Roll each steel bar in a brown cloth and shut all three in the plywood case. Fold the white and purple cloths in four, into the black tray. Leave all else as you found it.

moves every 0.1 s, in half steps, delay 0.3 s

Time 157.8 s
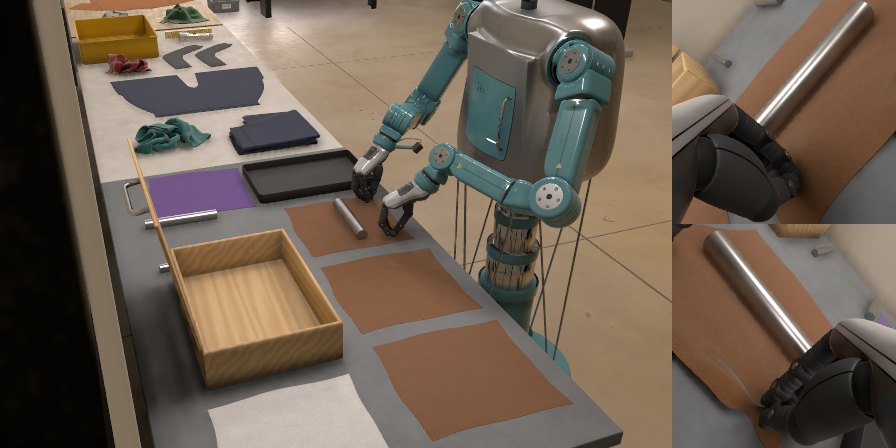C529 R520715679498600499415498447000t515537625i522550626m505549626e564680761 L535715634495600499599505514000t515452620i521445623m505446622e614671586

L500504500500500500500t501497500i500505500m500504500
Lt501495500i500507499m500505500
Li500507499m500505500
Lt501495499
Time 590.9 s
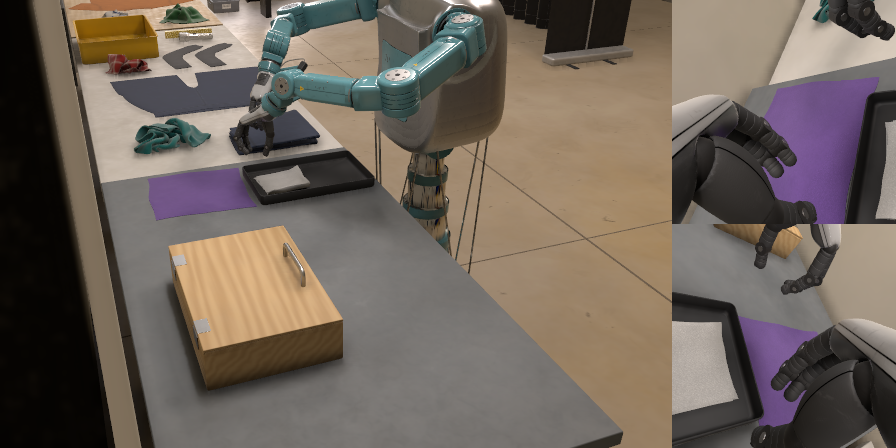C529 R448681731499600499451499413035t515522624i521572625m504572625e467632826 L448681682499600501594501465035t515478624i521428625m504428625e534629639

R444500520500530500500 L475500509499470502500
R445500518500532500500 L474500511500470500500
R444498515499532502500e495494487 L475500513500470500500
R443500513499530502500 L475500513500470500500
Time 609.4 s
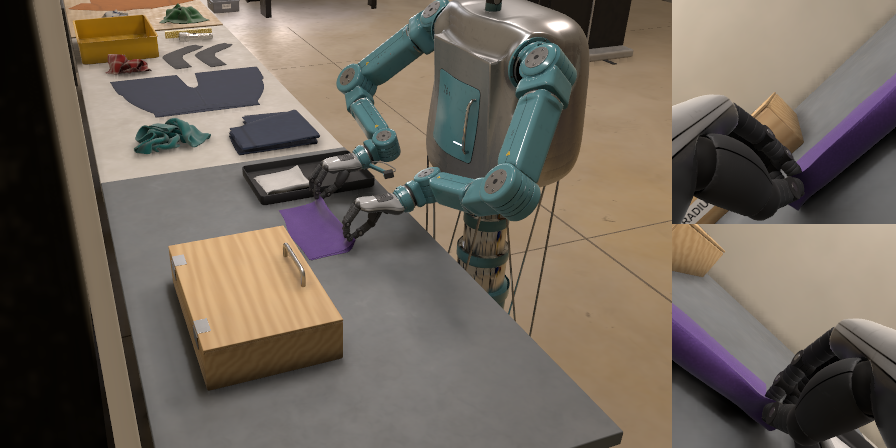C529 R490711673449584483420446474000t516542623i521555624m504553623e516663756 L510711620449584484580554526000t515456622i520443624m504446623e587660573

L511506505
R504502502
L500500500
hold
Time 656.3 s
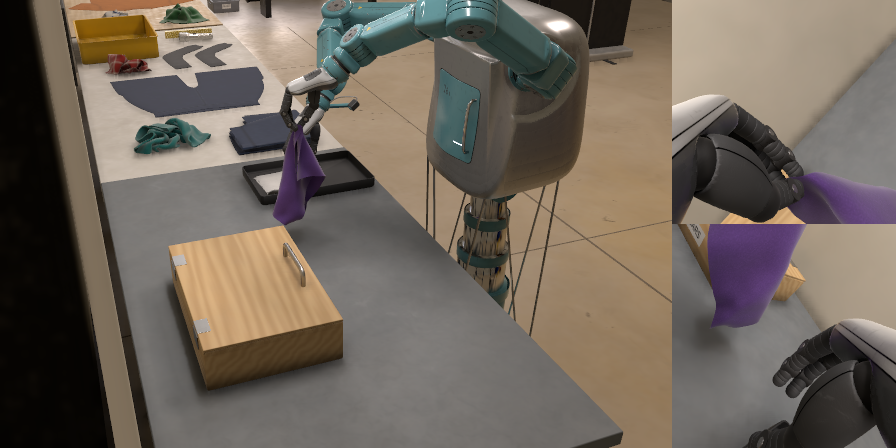C529 R478687678491599490437486424045t515517625i521577626m504577626e503619771 L478643627483598497597518518000t515458622i521445624m504446624e562573589

hold
hold
hold
hold
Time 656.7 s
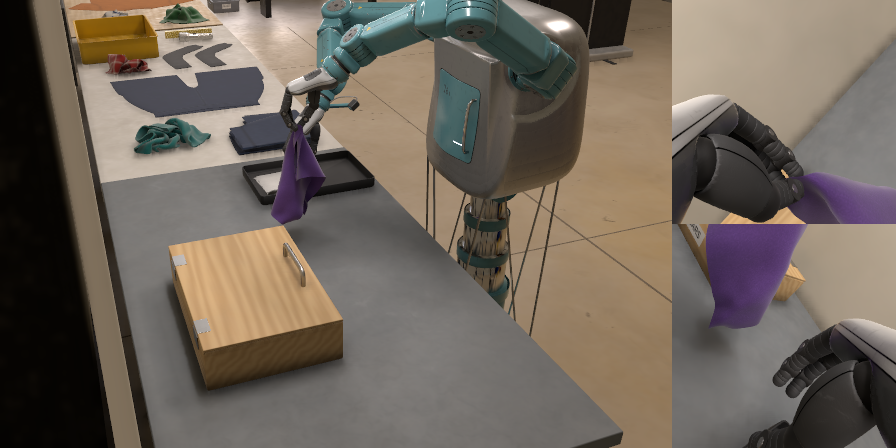C529 R478687678491599490437486424045t515517625i521577626m504577626e503619771 L478643627483598497597518518000t515458622i521445624m504446624e562573589

hold
hold
hold
hold
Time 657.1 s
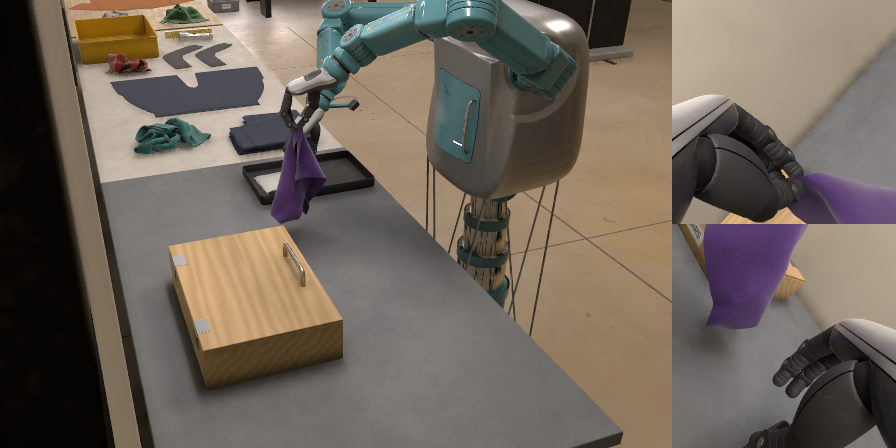C529 R478687678491599490437486424045t515517625i521577626m504577626e503619771 L478643627483598497597518518000t515458622i521445624m504446624e562573589

hold
hold
hold
hold
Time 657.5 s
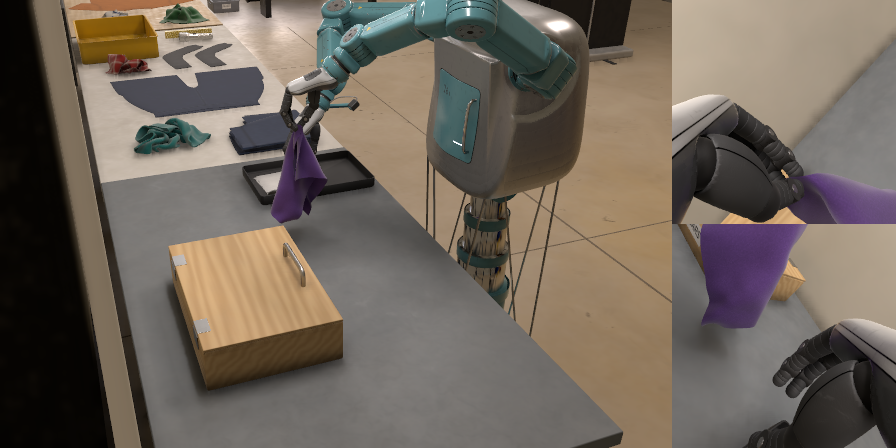C529 R478687678491599490437486424045t515517625i521577626m504577626e503619771 L478643627483598497597518518000t515458622i521445624m504446624e562573589

hold
R512504492504490510500
R525508482509482521500m500499500
R531510478510478524500
R531510478510478524500t500501500i500499500
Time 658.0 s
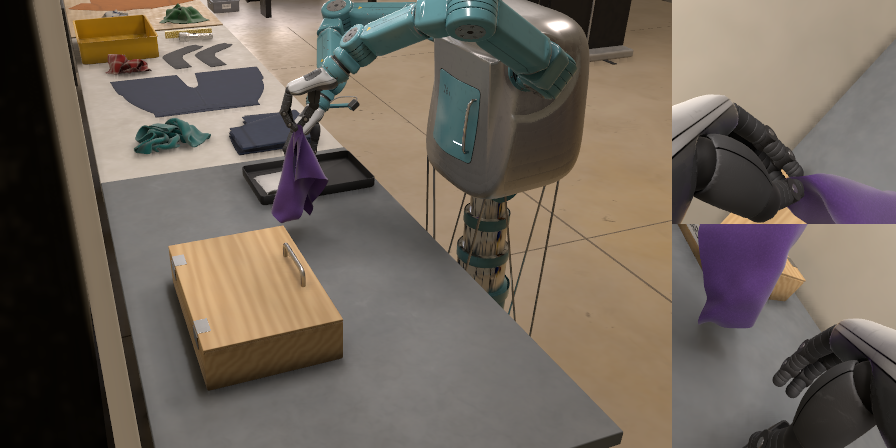C529 R478687678491599490437486424045t515517625i521577626m504577626e503619771 L478643627483598497597518518000t515458622i521445624m504446624e562573589

R527512477511478526500
R526512474511478526500
R524512473511478524500e489504465
R522510473511476524500
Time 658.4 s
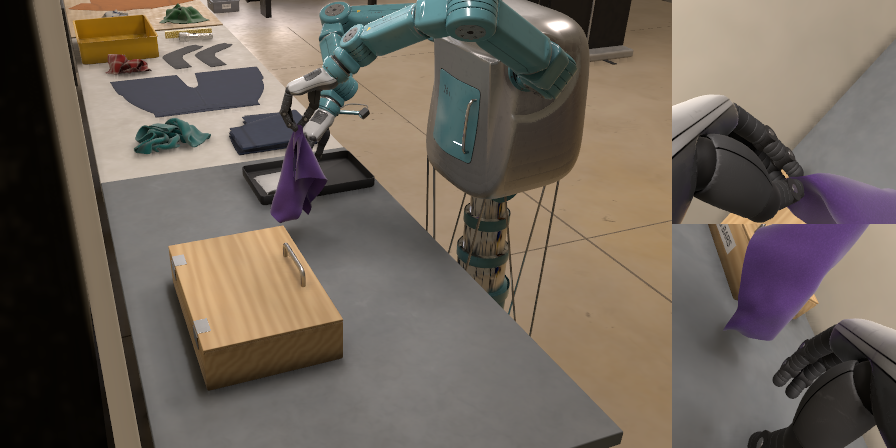C529 R484689674474596494453482413044t515517625i521576626m504576626e501622766 L478643627483598497597518518000t515458622i521445624m504446624e562573589

R521510472511476524500
R519512471510478524500
R516512468510480522500
R516510468509482521500
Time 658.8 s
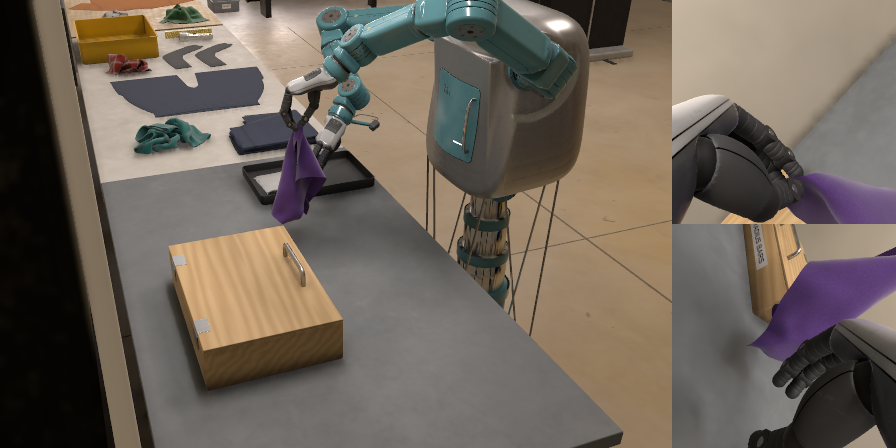C529 R488690669459591496470482406043t515518625i521576626m504576626e499623760 L478643627483598497597518518000t515458622i521445624m504446624e562572589

R514510467509482521500
R513512464509482519500
R512512462509482519500e495502450
R512512462509482521500e496502453
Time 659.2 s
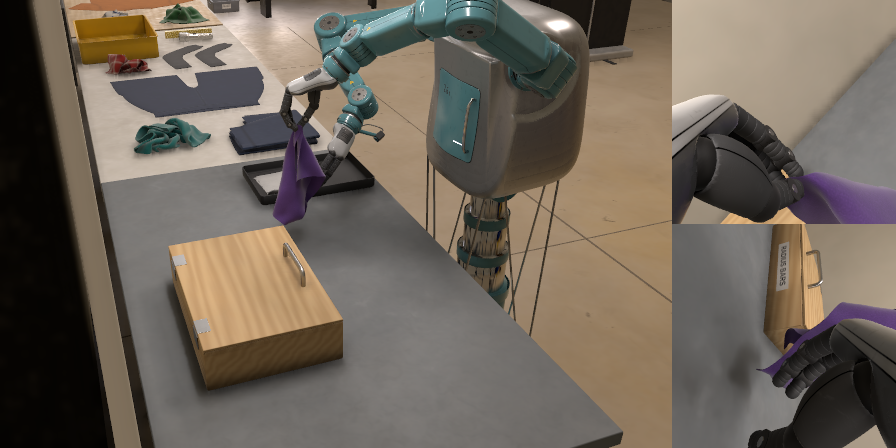C529 R491693661444583495489486402043t515518625i521576626m504576626e498626750 L478643627483598497597518518000t515458622i521445624m504446624e562572589

R510510461509482521500e499502452
R508510460509482519500
R507510457509482519500
R506510459507482518500
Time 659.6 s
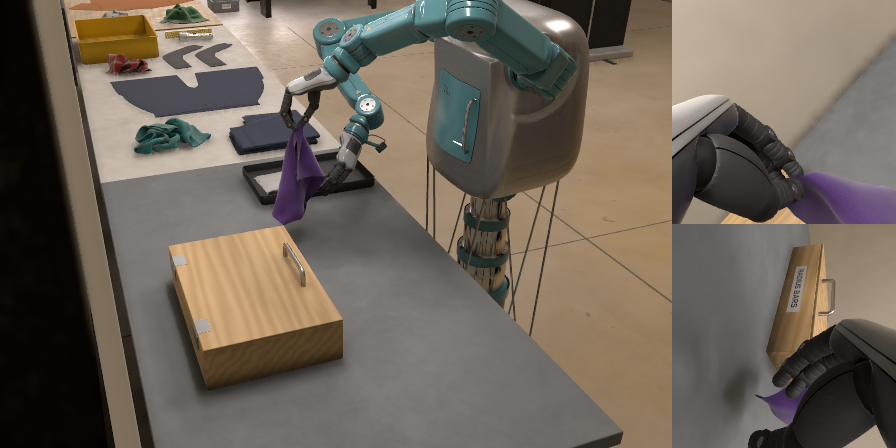C529 R493695653433574492504492400043t515518625i521576626m504576626e497627739 L478643627483598497597518518000t515458622i521445624m504446624e562573589

R504508476504488510500
hold
R500500500
hold
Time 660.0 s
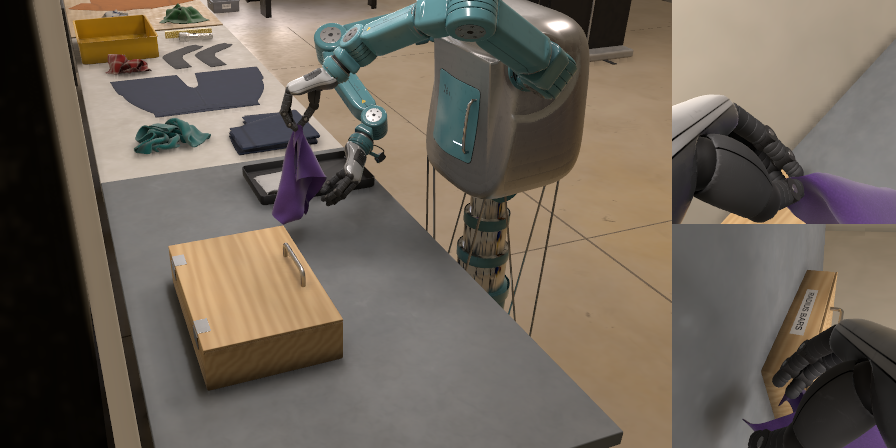C529 R494697645425565488516499401043t515518625i521576626m504576626e498628732 L478643627483598497597518518000t515458622i521445624m504446624e562573589

hold
hold
hold
hold
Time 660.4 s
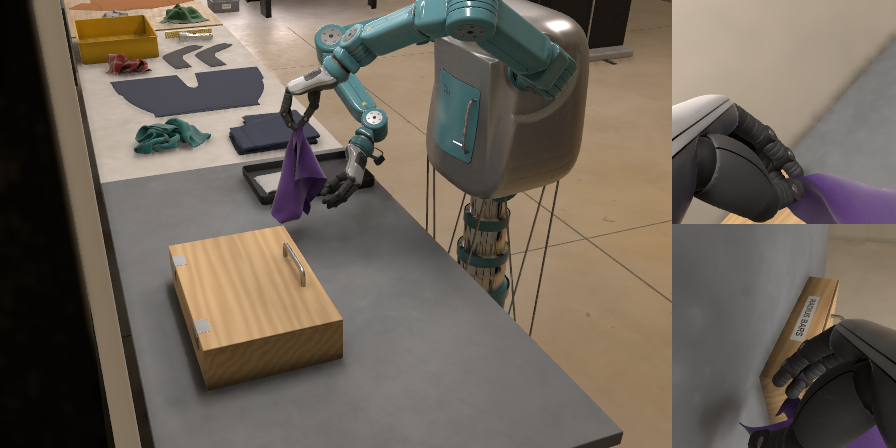C529 R494697644425564486518500402043t515518625i521576626m504576626e498628731 L478643628483598497597518518000t515458622i521445624m504446624e562573589

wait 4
R490502498499504502500t500501500i500499500m500499500
R477504497500508504500
R473504497500510504500m500499500
R473504497499510502500t500501500i500499500e502500490
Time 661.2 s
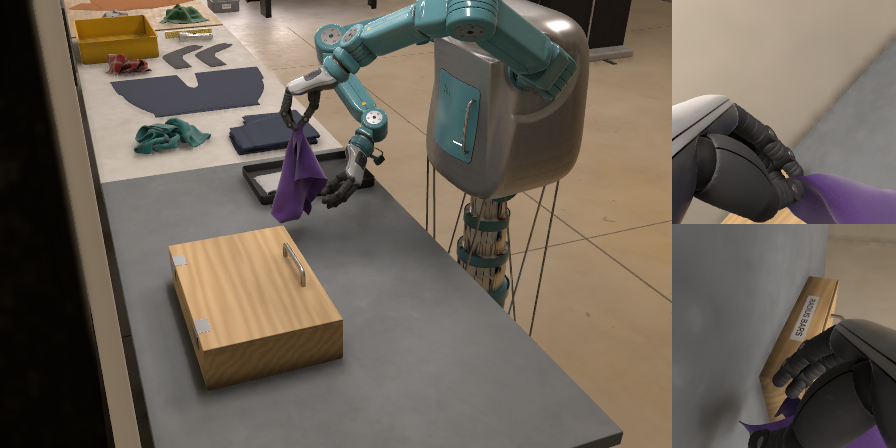C529 R494697644425565486518500402043t515518625i521576626m504576626e498628731 L478643627483598497597518518000t515458622i521445624m504446624e562573589

R473504497499510502500m500499500
R475504498499508502500i500499500
R476506496501508503500t500501500
R474504495500510504500t500502500i500498500m500499500
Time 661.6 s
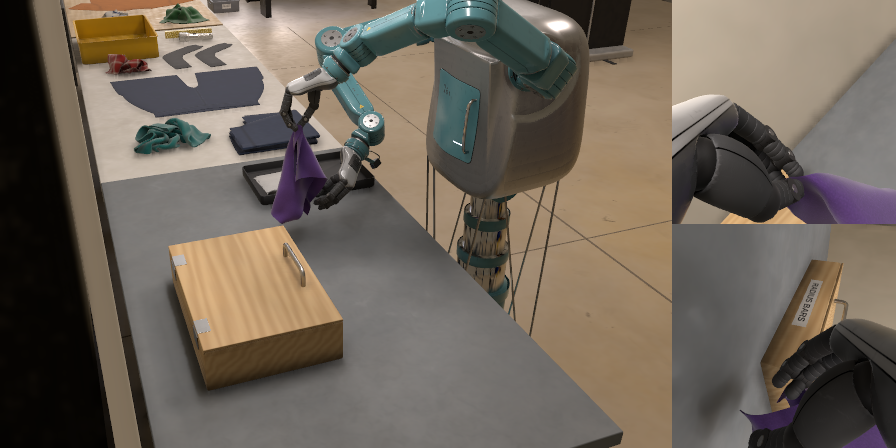C529 R489698644423563491511500401041t515519625i521575626m504575625e498629729 L478643627483598497597518518000t515458622i521445624m504446624e562572589

R475504498498510504500t500501500i500499500
R477504499499508502500
R484502497499506502500
hold
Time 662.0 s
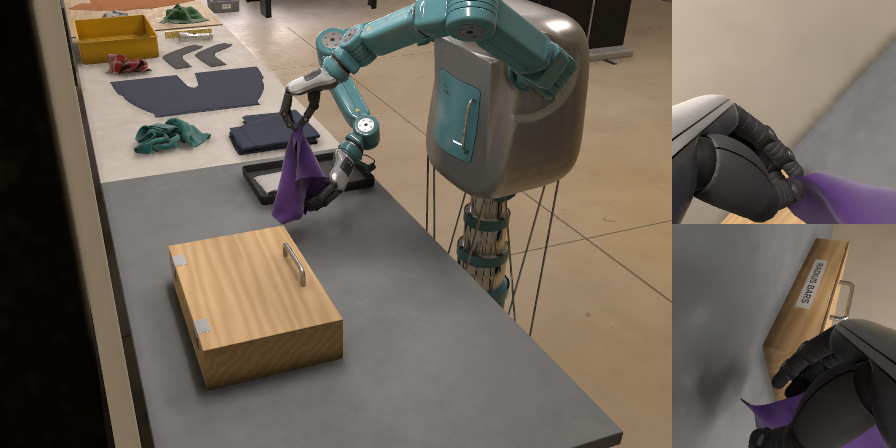C529 R483699643421561497504500400039t515520625i521574626m504574625e499630727 L478643628483598497597518518000t515458622i521445624m504446624e562572589

R500500500
hold
hold
hold
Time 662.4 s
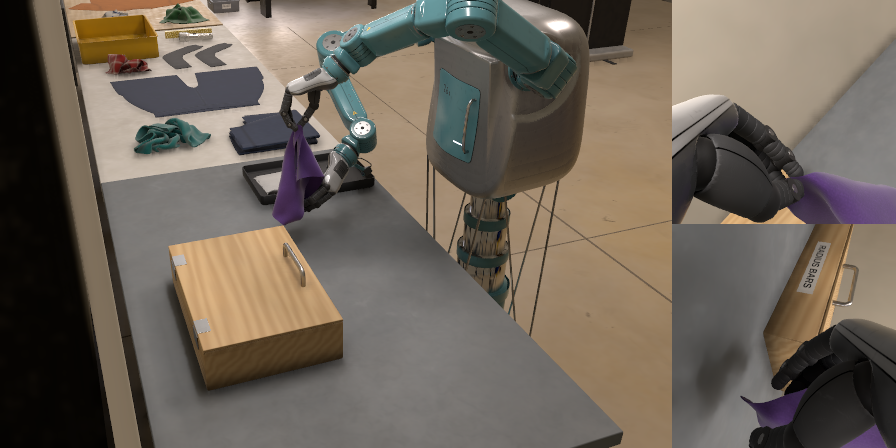C529 R480699643420560500500500400038t515520625i521573626m504573625e499631727 L478643627483598497597518518000t515458622i521445624m504446624e562572589

hold
hold
hold
hold
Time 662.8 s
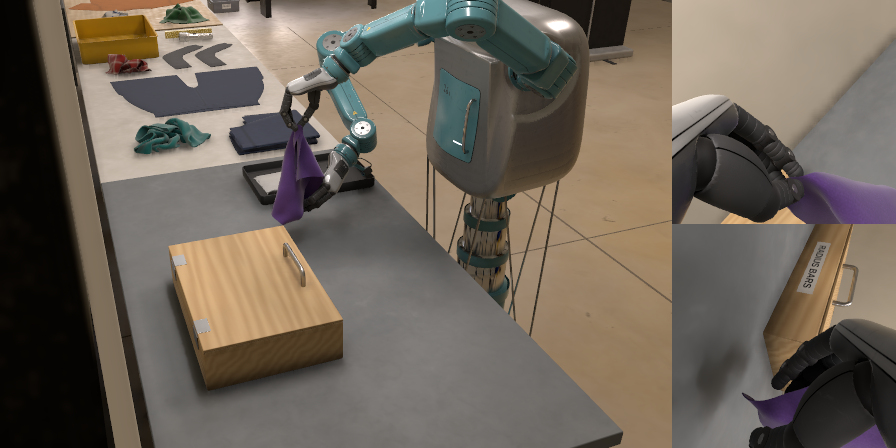C529 R480699643420560500500500400038t515520625i521573626m504573625e499631727 L478643628483598497597518518000t515458622i521445624m504446624e562572589

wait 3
Rt500505500i500494500m500495500
hold
Rt500506500i500494500m500495500
Rt500505500i500494500m500495500
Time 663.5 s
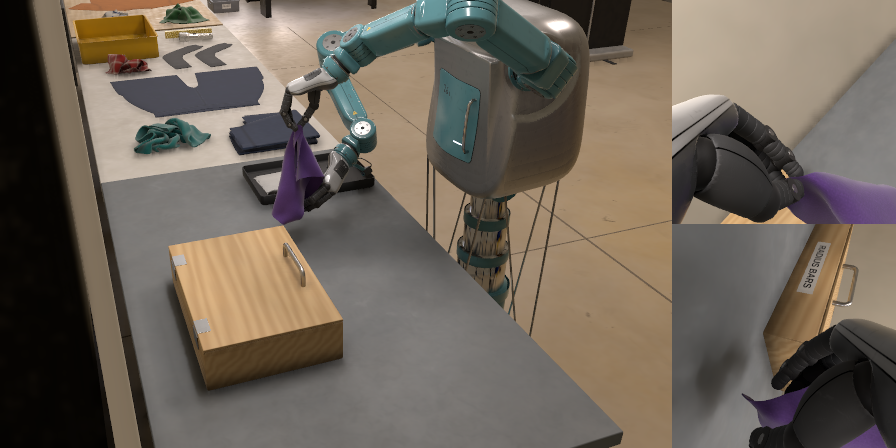C529 R480699643420560500500500400038t515520625i521573626m504573625e499631727 L478643627483598497597518518000t515458622i521445624m504446624e562572589

Rt500505500i500494500m500495500
Rt500505500i500494500m500495500
Rt500505500i500494500m500495500
Rt500505500i500494500m500495500
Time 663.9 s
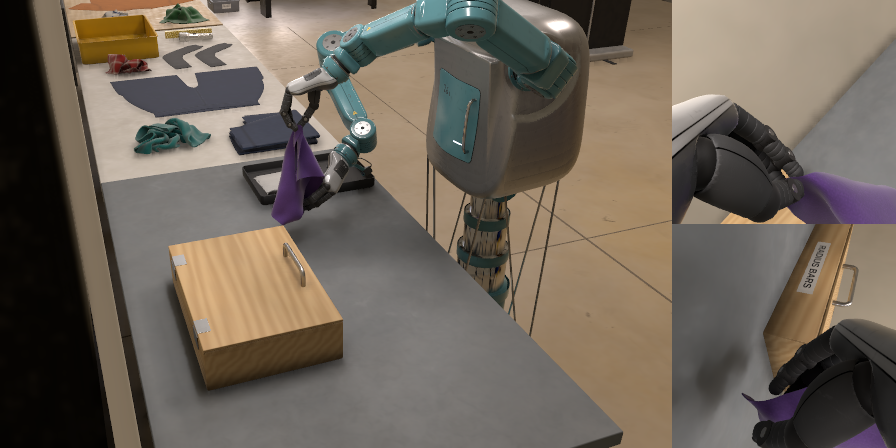C529 R480699643420560500500500400025t515526625i521566626m504567625e499631727 L478643627483598497597518518000t515458622i521445624m504446624e562572589

Rt500505500i500493500m500494500
Rt500505500i500493500m500494500
Rt500506500i500493499m500494500
Rt500506500i500492498m500494500
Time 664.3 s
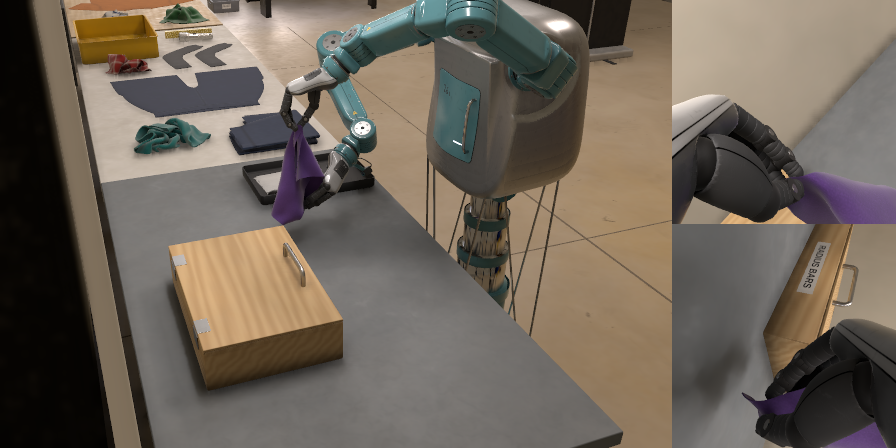C529 R480699643420560500500500400012t515532625i521558626m504561626e499631727 L478643627483598497597518518000t515458622i521445624m504446624e562572589

Rt500506499m500494499
Rt500508499m500494499
Rt500505499i499497499m500499500
Rt500512496i498492497m500497498
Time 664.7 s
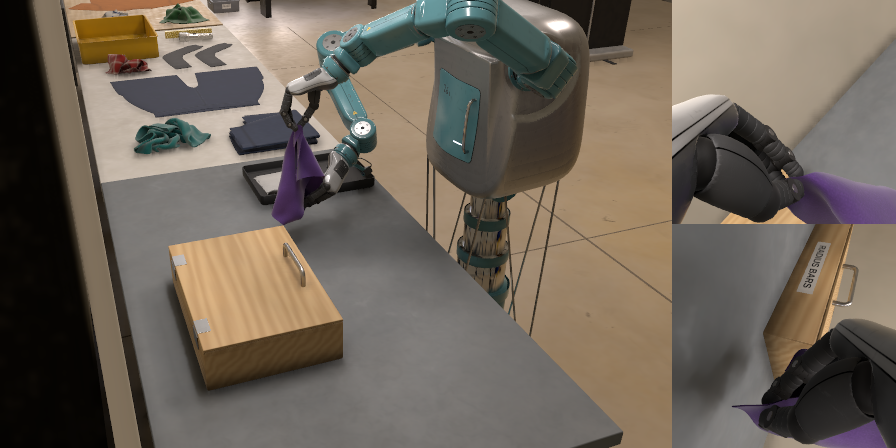C529 R480699643420560500500500400000t515537625i522551626m504554626e499631727 L478643627483598497597518518000t515458622i521445624m504446624e562572589

Rt501519493i498487495m501495497
Rt502523491i498485493m501493496
hold
hold
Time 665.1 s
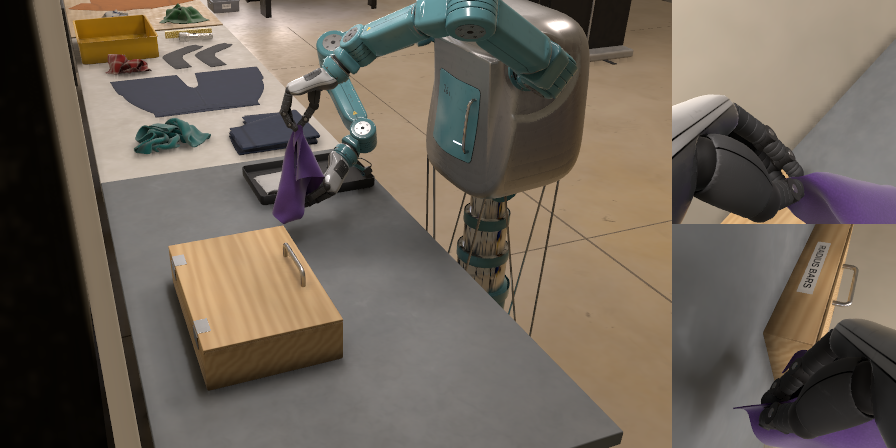C529 R480699643420560500500500400000t515539626i521551626m504551626e499631727 L478643627483598497597518518000t515458622i521445624m504446624e562572589

hold
Ri499485494
hold
hold
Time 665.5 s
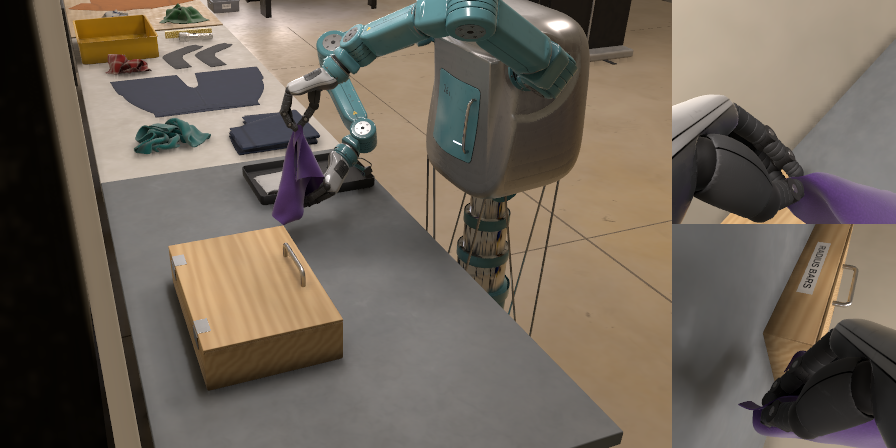C529 R480699643420560500500500400000t515541625i521551626m504549625e499631727 L478643627483598497597518518000t515458622i521445624m504446624e562572589

hold
Ri494490496
hold
hold
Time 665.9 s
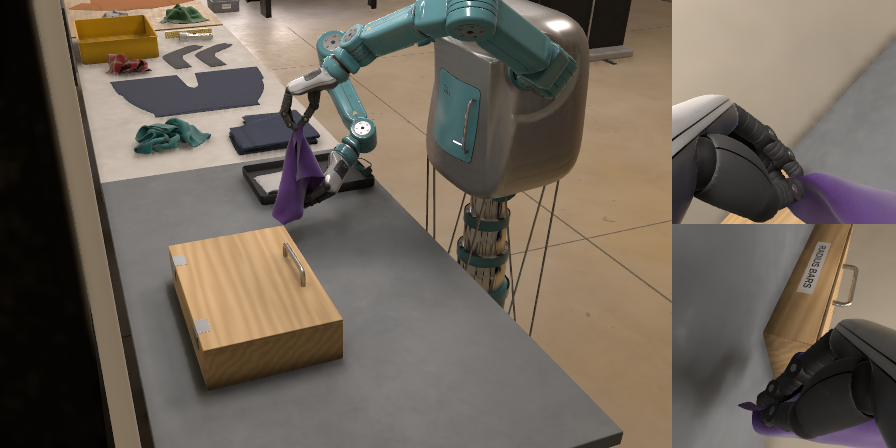C529 R480699643420560500500500400000t515541625i526546624m504550625e499631727 L478643627483598497597518518000t515458622i521445624m504446624e562572589

Ri497488495
hold
hold
hold
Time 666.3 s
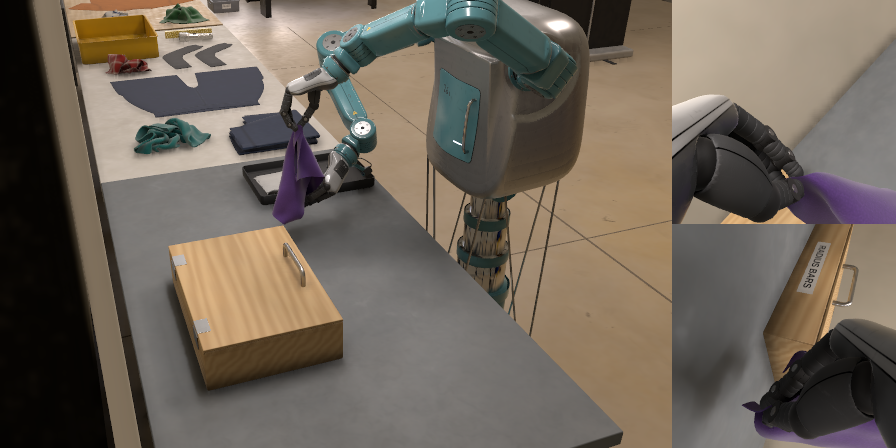C529 R480699643420560500500500400000t514541625i522548625m504549625e499631727 L478643627483598497597518518000t515458622i521445624m504446624e562572589

hold
hold
hold
hold
hold
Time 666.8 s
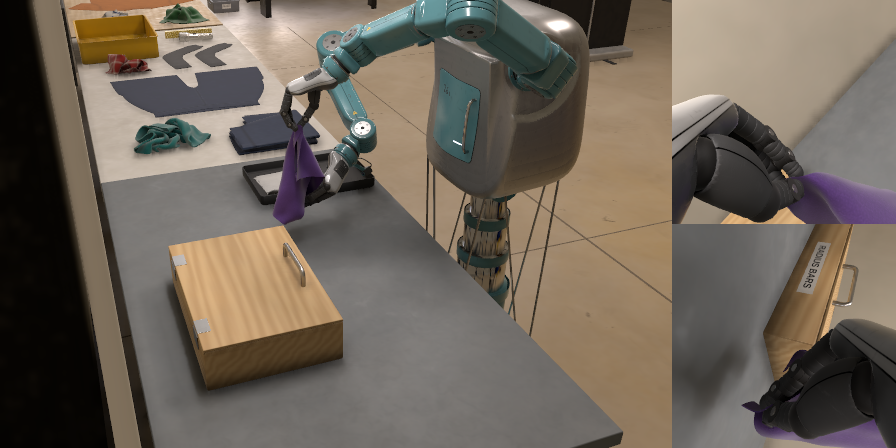C529 R480699643420560500500500400000t514541625i522548625m504549625e499631727 L478643627483598497597518518000t515458622i521445624m504446624e562572589

hold
R497500501 L501500498
R496498505501500498500
R493496512502502496500 L500502496
R489494517500502496500 L499504493
R485490520498504495500e493486521 L498506490499498502500
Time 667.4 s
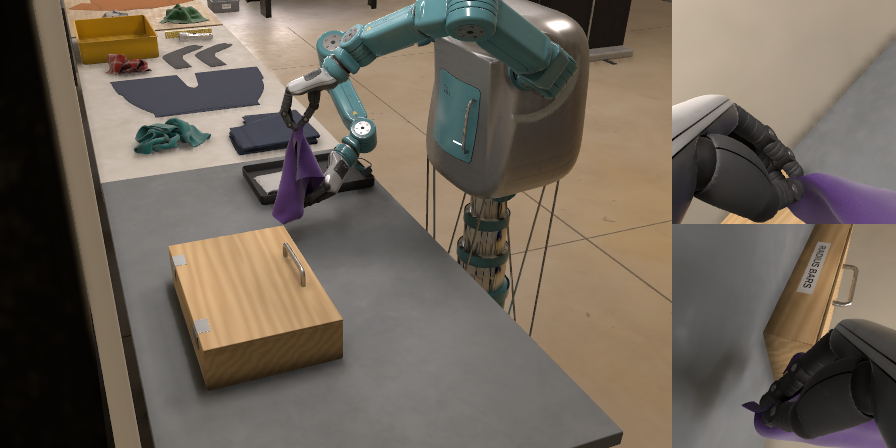C529 R480699643420560500500500400000t514541625i522548625m504549625e499631727 L478643627483598497597518518000t515458622i521445624m504446624e562572589

R482488523499504493500e493480523 L498504488499496502500e498514488
R479484528499504493500e493476527 L499506487499496502500e499520482
R477480529499506493500 L498506484499496502500e501518483
R474476530499506491500 L498508484499496502500
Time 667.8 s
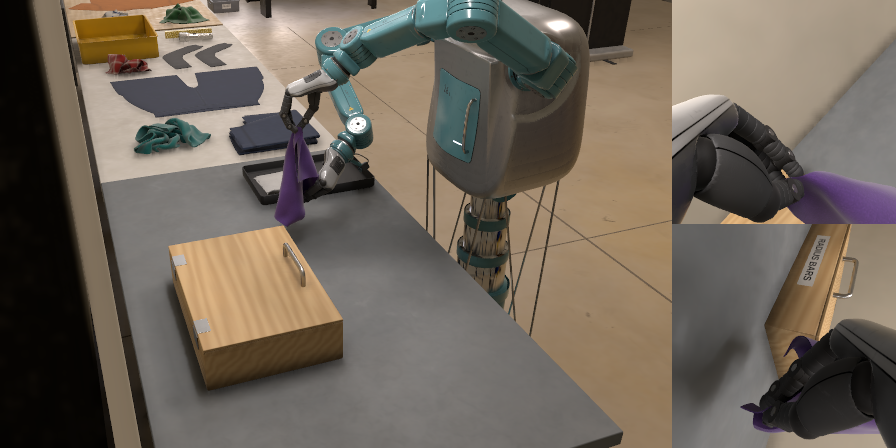C529 R478698646422562501498499400000t514541625i522547625m504550625e498629730 L478644626482598497597518518000t515458622i521445624m504446624e563573588

R472468530500506489500 L497508481499496502500
R475464529498508488500 L497510481499496502500
R474462526498508488500 L499510482499494502500
R472456525498508488500 L498508480499494502500
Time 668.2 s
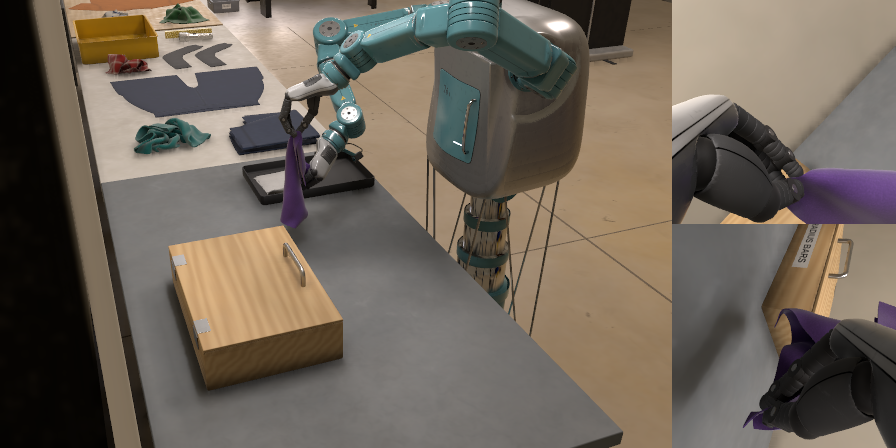C529 R473694652426567503495499400000t514541625i522547625m504550625e497624737 L478645623481598496596520521000t515458622i521445624m504446624e563577585

R472452521498506488500 L498508480499496502500
R473450517498506488500e502450520 L498510480498496504500
R474448515498508488500m500494497 L498510480498494504500e502516486
R475446513498508488500 L498510480499494502500e501522483
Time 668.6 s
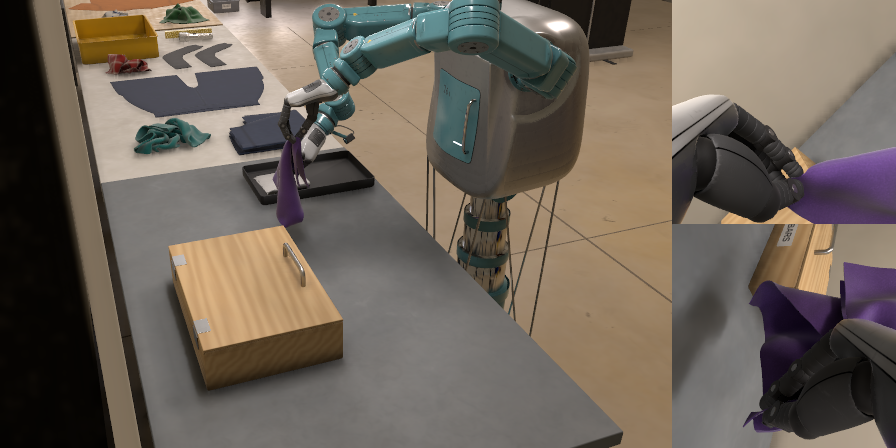C529 R467684659433574507488499401000t514541625i522547625m504550625e496614745 L477647618480598494595521525000t515458622i521445624m504446624e563579583

R477446508500508489500 L496510479499496502500e503520484
R480444502499508491500 L496508479499496502500e503514488
R481446499498506490500 L499508482499496502500
R482448497498506490500 L498506484499496502500
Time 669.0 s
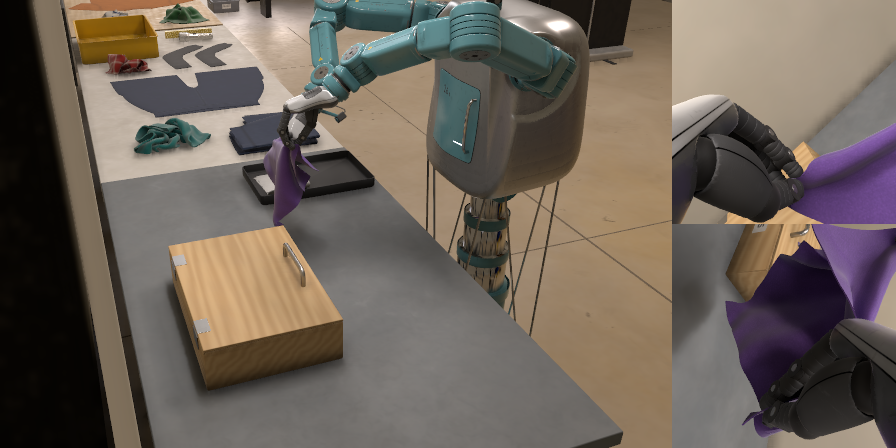C529 R462674662440579509483499401000t514541625i522547625m504550625e497603748 L476649614478597493593523528000t515458622i521445624m504446624e563582580

R485450494499506491500 L498508484499496502500
R489456491499506491500 L498508484499496502500
R490460492499506493500 L499506487499496502500
R492468494498504495500 L500506489
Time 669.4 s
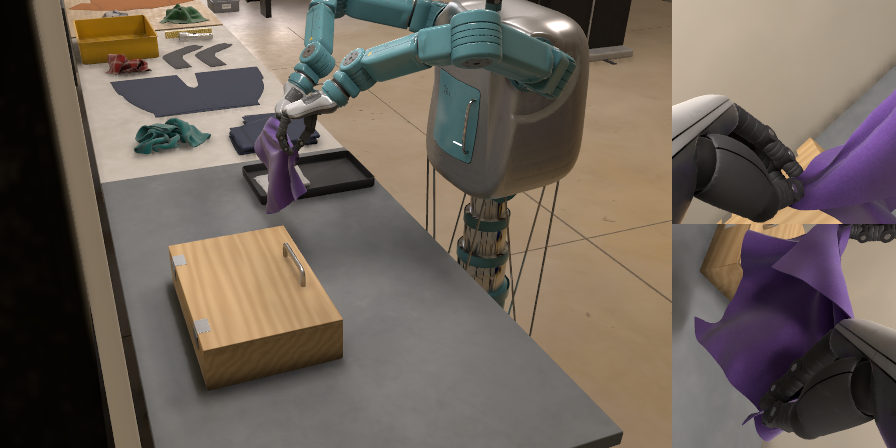C529 R458662662446583511479499402000t514541625i522547625m504550625e498595747 L476651610477597492592524531000t515458622i521445624m504446624e563584578

R492474494500504496500e505482493 L499504491499498502500
R493482495e505482489 L499504493
R495488496499502497500 L500502494500498500500
hold
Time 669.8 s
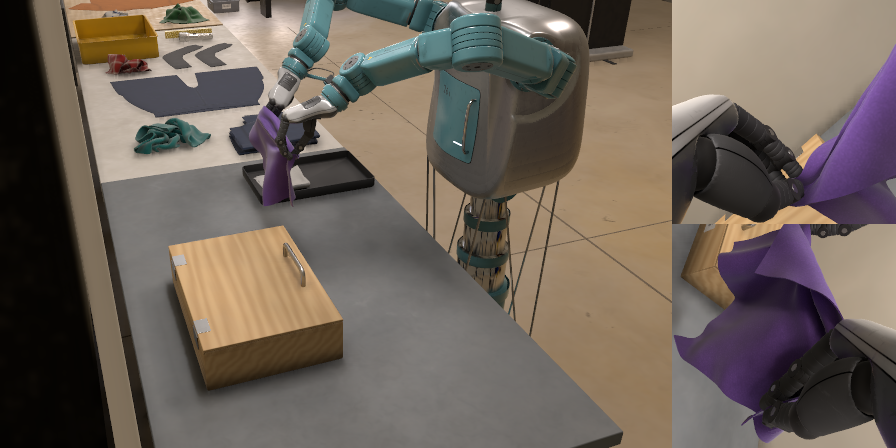C529 R457655660450586512476500403000t514541625i522547625m504550625e499592746 L475652608476597491591525532000t515458622i521445624m504446624e564585578

hold
R498500504
hold
hold
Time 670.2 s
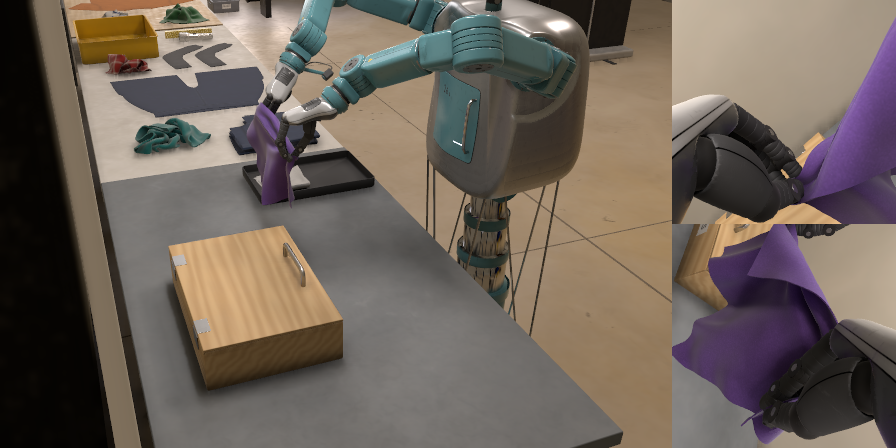C529 R456652659452587513475500403000t513541625i522547625m504551625e500589744 L475652607476597491591526534000t515458622i521445624m504446624e564585577

hold
hold
hold
hold
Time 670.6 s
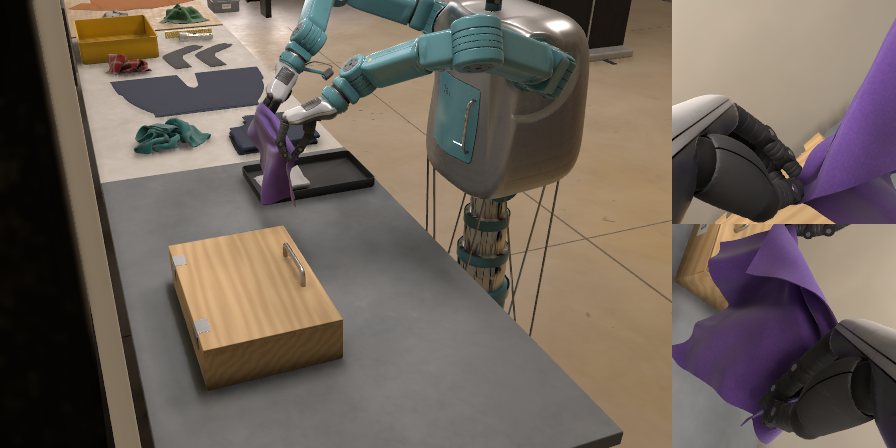C529 R456652659452587513475500403000t513541625i522547625m504551625e500589744 L475652607476597491591526534000t515458622i521445624m504446624e564585577

hold
hold
hold
hold
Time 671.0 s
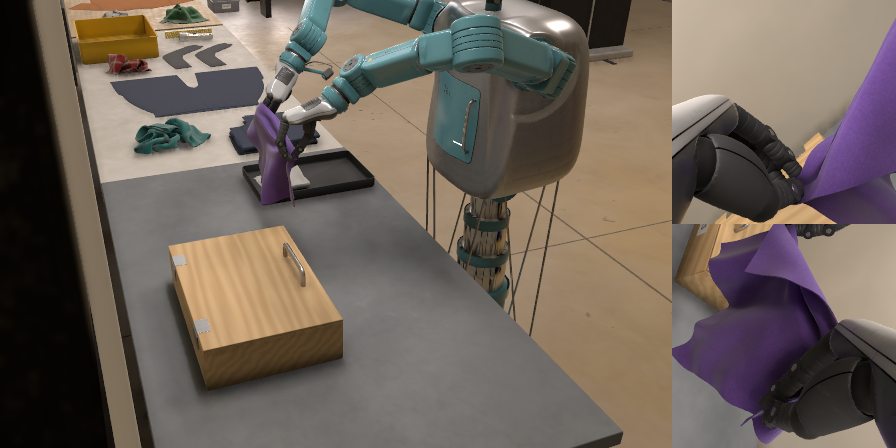C529 R456652659452587513475500403000t513541625i522547625m504551625e500589744 L475652607476597491591526534000t515458622i521445624m504446624e564585577

hold
hold
hold
hold
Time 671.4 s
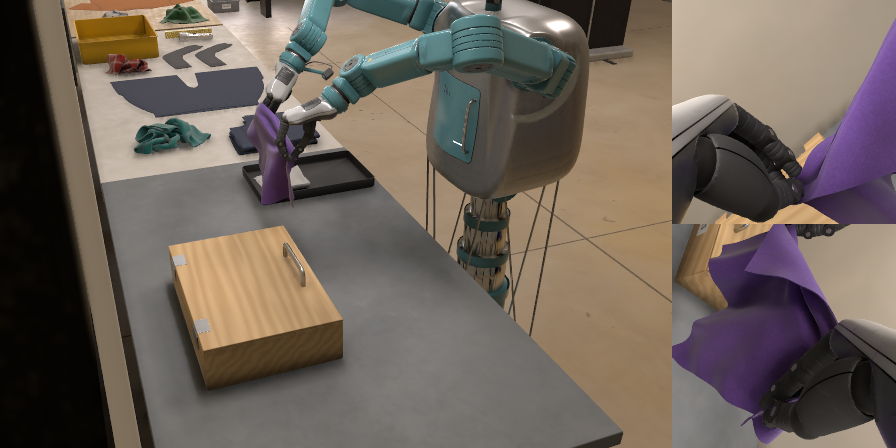C529 R456652659452587513475500403000t513541625i522547625m504551625e500589744 L475652607476597491591526534000t515458622i521445624m504446624e564585577

hold
R497522503 L501522498
R497542503 L501542498
R499550502 L500550500
R499546502 L500544500
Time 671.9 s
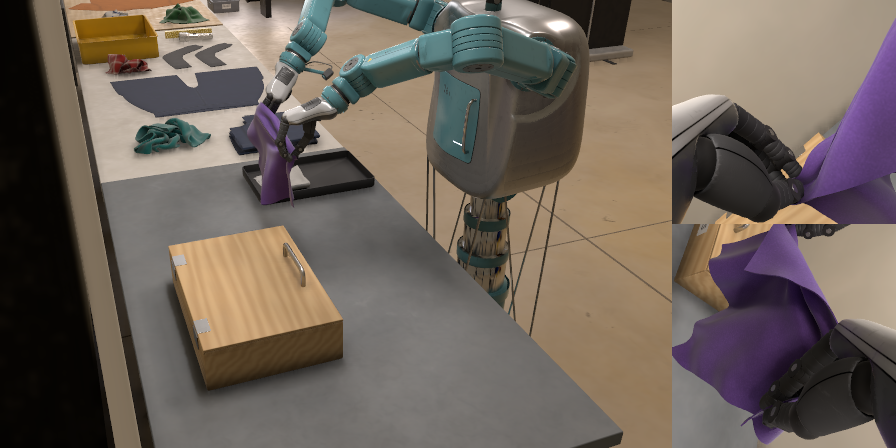C529 R456652659452587513475500403000t513541625i522547625m504551625e500589744 L475652607476597491591526534000t515458622i521445624m504446624e564585577

R499540502 L504540500e492536492
R501538503 L506538500e496540488
R507534505 L511534500e497530492
R514530508 L516530503e500516494
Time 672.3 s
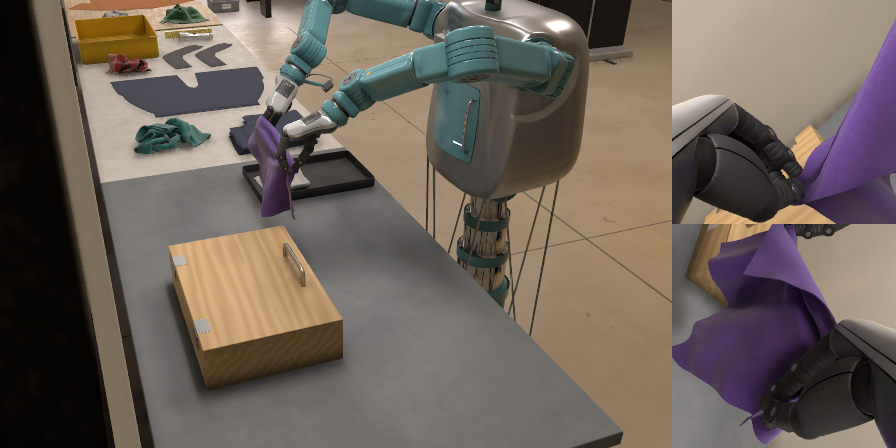C529 R456661659452587513475500403000t513541625i522547625m504551625e498595743 L475661607476597491591526533000t515458622i521445624m504446624e561591577

R521526511 L523526507
R528528512 L528528510
R530530512 L533530509
R532534516 L535534510499500502500
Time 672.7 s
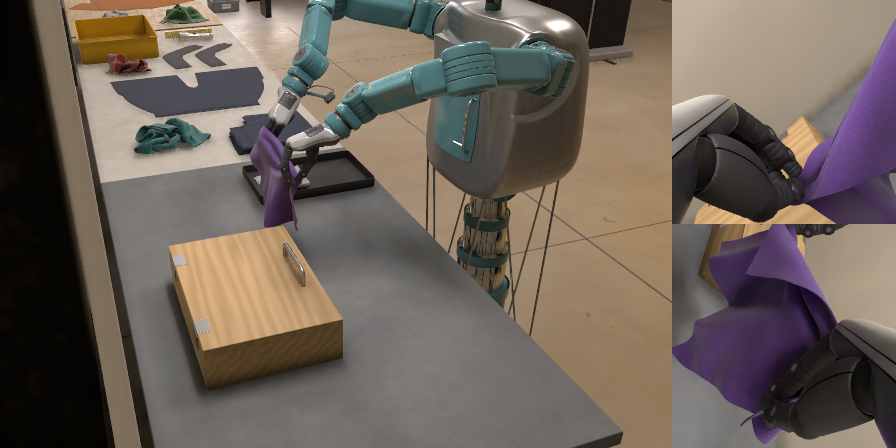C529 R459669660452587513475500403000t513541625i522547625m504551625e497599744 L478669608476597491591526533000t515458622i521445624m504446624e561597575

R535534515 L538536512
R539536516e498522510 L540538513499500502500e499522497
R539538516e498522510 L542538513499500502500e498520499
R541540517 L542540513497500501500e500526496
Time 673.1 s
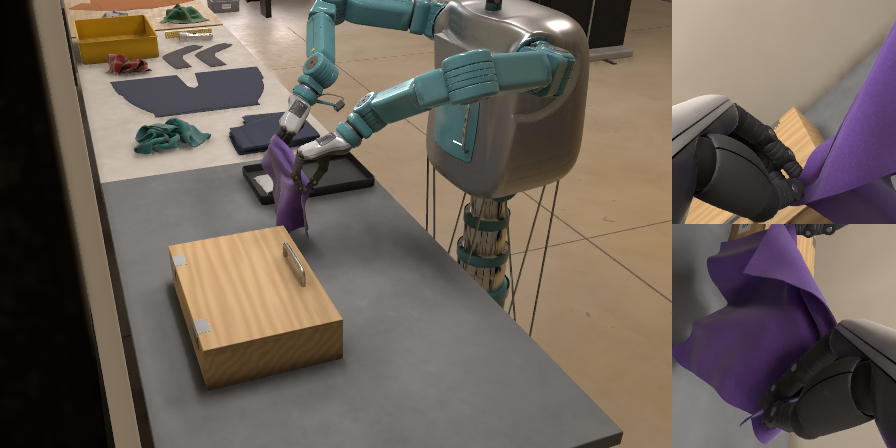C529 R465675662452587513475500403000t513541625i522547625m504551625e497604747 L484675610475596491590527533000t515458622i521445624m504446624e562602573

R541538517 L542540513497500501500e504540491
R539538516 L542540513e506550490
R537540515 L540538513499500502500
R535538515 L537536511
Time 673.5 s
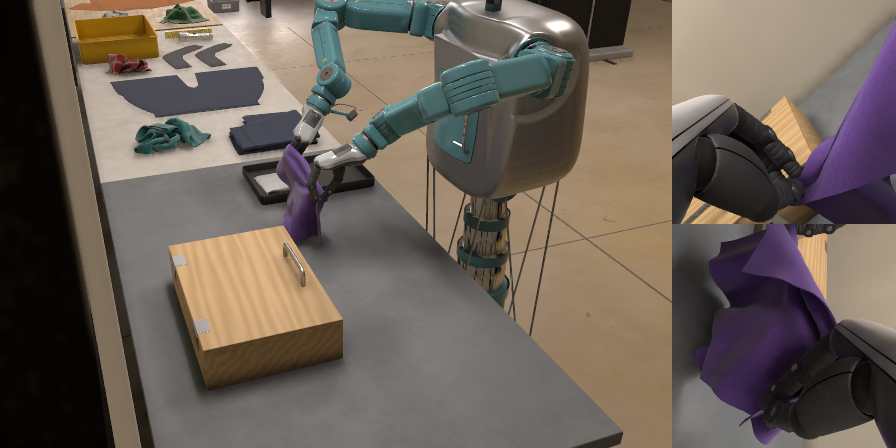C529 R473682665452587513475500403000t513541625i522547625m504551625e497607748 L492682613473596491590528533000t515457622i521445624m504446624e561605573

R534536517 L537538511499500502500
R535536515 L538538512e504542500
R535536515 L537538511497500501500e510552498
R535536515 L535538510e509548499
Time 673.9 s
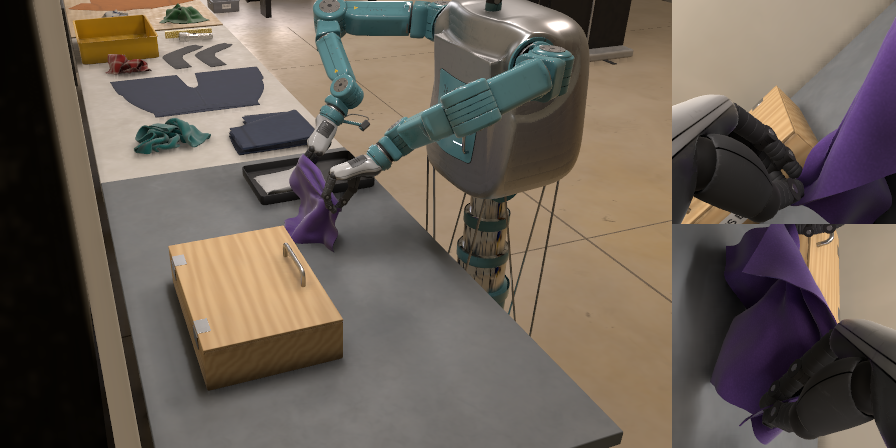C529 R481690668452587513475500403000t513541625i522547625m504551625e496614749 L500689616472595490590530533000t515457622i521445624m504446624e562614571

R535536515 L537536511499500502500e506540502
R533538514 L536536513498500504500e501536507
R533536514 L534538512e507544505
R534536512 L535538510e514550502
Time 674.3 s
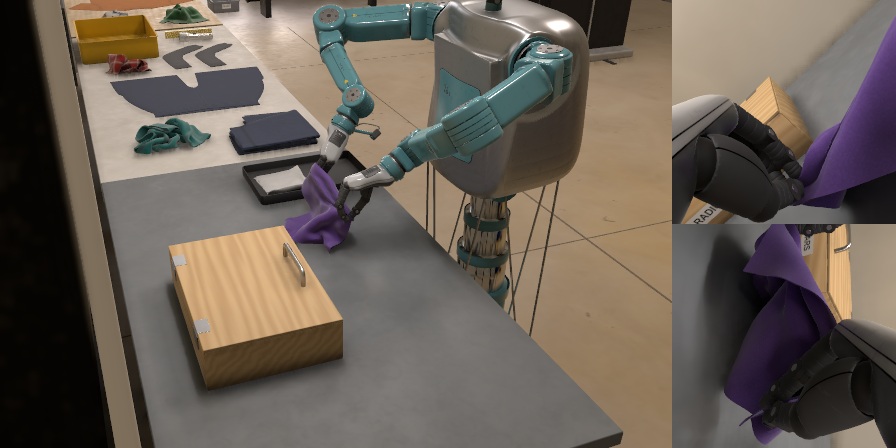C529 R488697671451586513475500403000t513541625i522547625m504551625e497620750 L507697619471595489589531533000t515457622i521445624m504446624e564624571

R532536511 L536536508499500502500e516548503
R530532512 L531534509e517544505
R520520510 L519522506e514530504
hold
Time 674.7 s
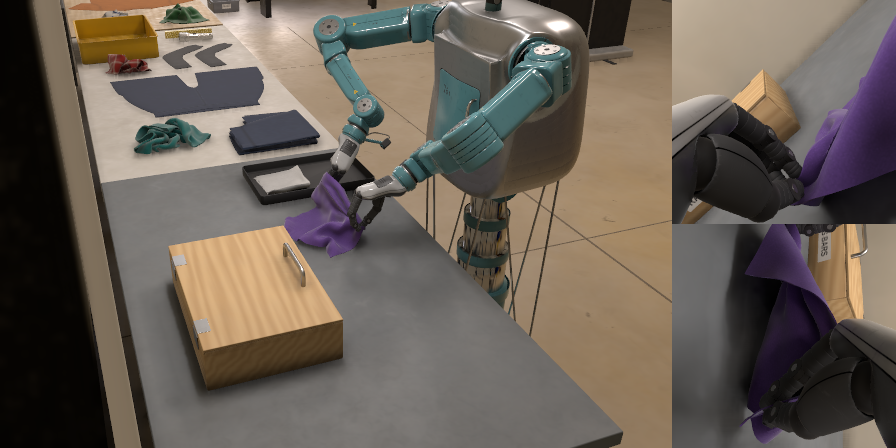C529 R495705673451586513475500403000t513541625i522547625m504551625e498627750 L514704621469594489589533532000t515457622i521445624m504446624e565633572

R502502501
L501502498
hold
hold
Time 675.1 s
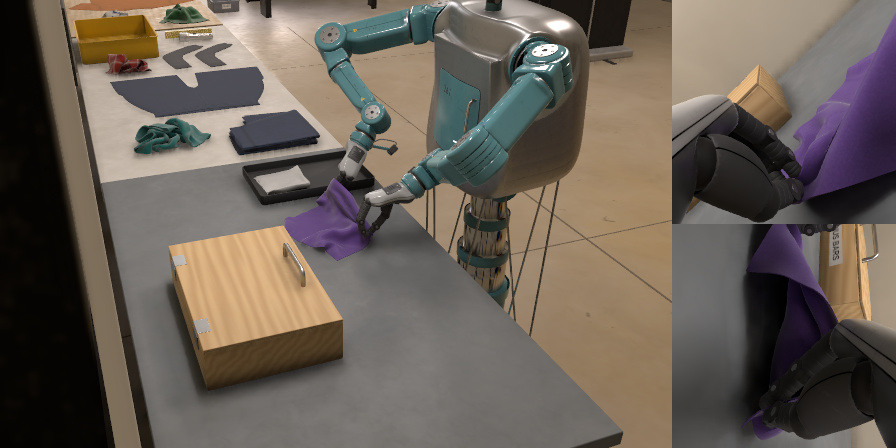C529 R499709675451586513475501403000t513541625i522547625m504551625e499631749 L518709623468594489588534532000t515457622i521445624m504446624e568639572

hold
R506504511
R514508519
R517508522
R515508521
